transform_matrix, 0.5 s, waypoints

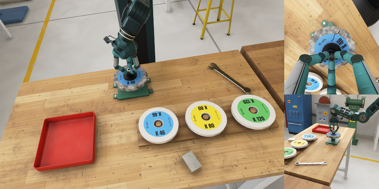R 525 -232 126, 0 0 -100, -9 100 0, 15, tips 0 -16 152, 14 8 152, -13 7 152. Base. Camera 1131 -343 697, -62 15 -77, 34 94 -9
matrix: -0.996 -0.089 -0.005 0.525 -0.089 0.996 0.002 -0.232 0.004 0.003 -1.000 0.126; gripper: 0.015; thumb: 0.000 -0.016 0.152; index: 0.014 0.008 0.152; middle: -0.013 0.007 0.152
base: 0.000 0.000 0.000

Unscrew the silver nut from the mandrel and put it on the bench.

matrix: -0.601 -0.799 -0.002 0.524 -0.799 0.601 -0.002 -0.232 0.002 0.000 -1.000 0.126; gripper: 0.019; thumb: 0.000 -0.019 0.153; index: 0.016 0.010 0.152; middle: -0.015 0.009 0.153
